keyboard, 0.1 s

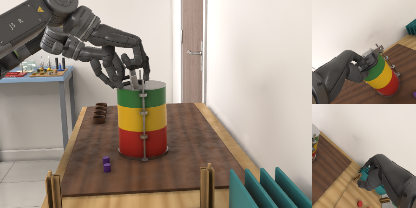R -55 155 869, 25 97 7, 93 -26 26, 28, tips 15 17 124, 15 77 126, 7 44 74, -10 40 66, -22 39 59. L -124 221 1194, 44 90 1, -90 44 -3, 6, tips 16 -34 124, 23 -55 124, 9 -54 125, -10 -40 62, -21 -39 56. Base. Camera 456, 0 24 97, 100 2 0

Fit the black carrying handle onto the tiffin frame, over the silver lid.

L> r3 x6 ring 0 0 -1
